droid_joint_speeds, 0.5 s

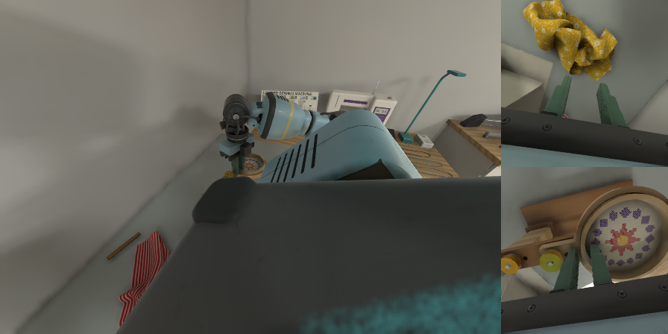R joints -28 75 58 126 -93 101 45, 304 -487 213, 1 1 -100, -36 -93 -1, 18. L joints 137 59 -118 127 97 -78 -17, 391 267 216, 1 0 -100, 99 16 1, 38. Torso joints 453. Base. Head -70 40. Camera 114 -80 597, 26 -72 -65, -94 -34 0

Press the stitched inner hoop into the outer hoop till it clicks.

[0.06, 0.03, 0.08, -0.01, 0.09, 0.11, 0.02, 0.54, 0.00, 0.00, 0.00, 0.00, 0.00, 0.00, 0.00, 0.65, 0.000, 0.000, 0.000, 0.000, 0.00, 0.00]
